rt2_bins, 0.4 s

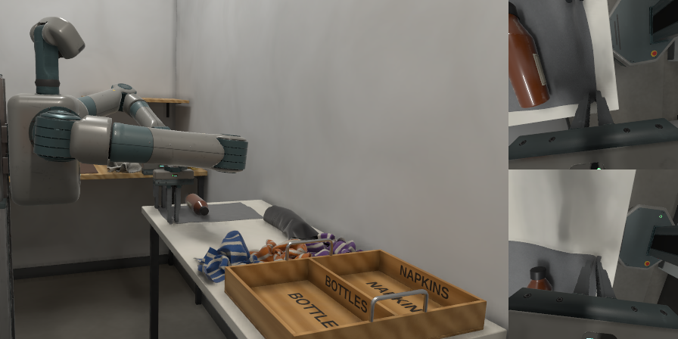R 430 63 13, 0 0 -100, -100 3 0, 13. L 432 266 14, 0 0 -100, -100 3 0, 14. Base. Camera 32 -1506 445, 40 90 -16, 92 -40 4

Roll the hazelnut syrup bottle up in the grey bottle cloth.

0 131 128 128 128 128 128 255 131 128 128 128 128 128 246 128 128 128
